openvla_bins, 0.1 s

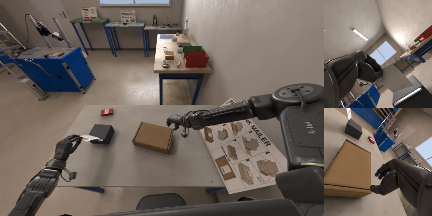R 59 114 651, -10 61 79, -76 -56 33, 26, tips 13 20 105, 17 59 105, 3 59 105, -10 59 102, -23 60 92. L -421 162 555, 5 -21 98, -4 98 22, 0, tips 13 -36 103, 18 -44 105, 4 -45 105, -11 -43 101, -23 -42 92. Base. Camera 701, 0 -68 -74

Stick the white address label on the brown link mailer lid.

128 128 129 128 128 128 64 128 124 129 128 129 128 128 127 128 128 128 128 128 128 128 143 125 130 128 129 129 0 128 128 128 128 128 128 128 128 128 128 128 128 128 128 128 128 128 128
